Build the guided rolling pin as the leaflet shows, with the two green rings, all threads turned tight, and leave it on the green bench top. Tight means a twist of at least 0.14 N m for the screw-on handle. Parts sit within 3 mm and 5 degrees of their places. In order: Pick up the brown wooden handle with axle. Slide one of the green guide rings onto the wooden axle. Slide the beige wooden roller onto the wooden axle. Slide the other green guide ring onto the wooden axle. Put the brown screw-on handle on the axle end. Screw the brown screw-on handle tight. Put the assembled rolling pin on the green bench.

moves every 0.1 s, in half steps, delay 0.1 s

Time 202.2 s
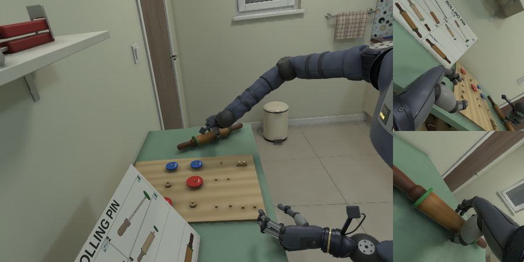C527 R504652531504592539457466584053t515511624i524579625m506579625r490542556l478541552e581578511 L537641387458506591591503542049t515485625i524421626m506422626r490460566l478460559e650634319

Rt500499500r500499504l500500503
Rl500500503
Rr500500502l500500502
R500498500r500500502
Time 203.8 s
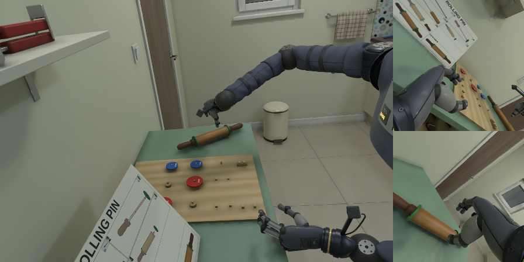C527 R503628523503592540458466584065t515506624i524587625m506587625r490540566l478539560e583567514 L537641387458506591591503542049t515485625i524421626m506422626r490460566l478460559e650634319

R499492496
hold
hold
hold
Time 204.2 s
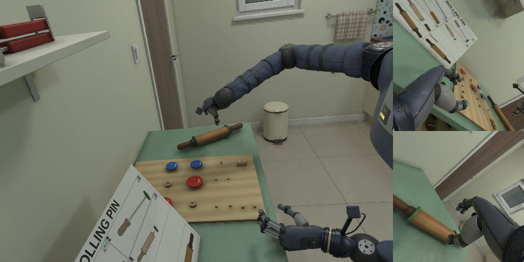C527 R503627522504592539457466584065t515506624i524587625m506587625r490540566l478539560e583566514 L537641387458506591591503542049t515485625i524421626m506422626r490460566l478460559e650634319

hold
hold
hold
hold
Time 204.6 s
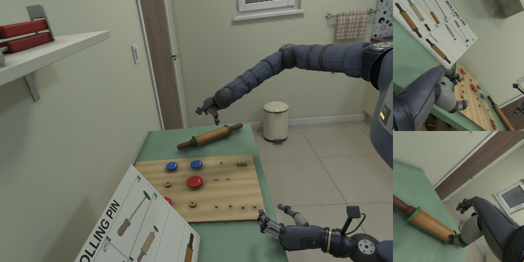C527 R503627522504592539458466584065t515506624i524587625m506587625r490540566l478539560e583566514 L537641387458506591591503542049t515485625i524421626m506422626r490460566l478460559e650634319

hold
hold
hold
hold
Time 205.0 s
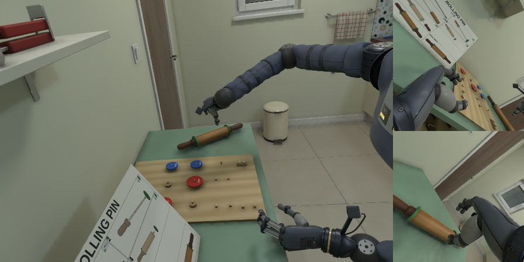C527 R503627522504592539458466584065t515506624i524587625m506587625r490540566l478539560e583566514 L537641387458506591591503542049t515485625i524421626m506422626r490460566l478460559e650634319

done
